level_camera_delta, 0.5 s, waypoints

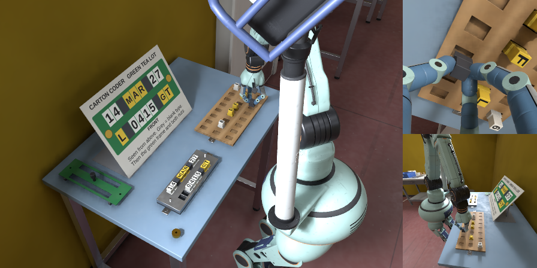R 195 995 1193, 0 100 0, -86 0 51, 11, tips 0 -26 147, 6 3 146, -6 3 146. Base. Camera 1049, 0 71 71, 100 0 0

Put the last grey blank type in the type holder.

R464464440500500500489t500511496i492492494m509492494
